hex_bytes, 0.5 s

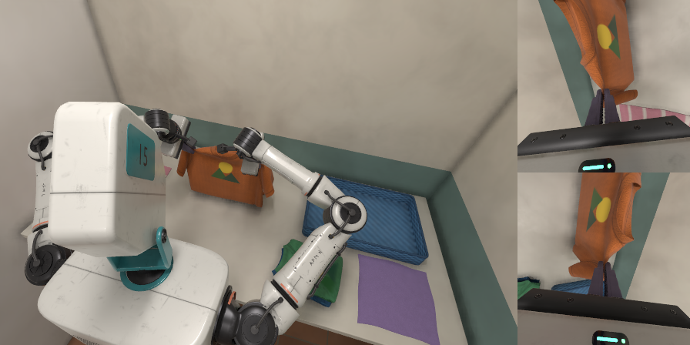R 37 613 687, 15 80 58, 14 -59 79, 4. L -211 613 752, 15 80 58, -26 60 -76, 5. Base. Camera 887, 5 69 72, 100 -7 0

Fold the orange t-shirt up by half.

83F45B86791E8137A7F3583FBA586B6EE80885CF1F800800800
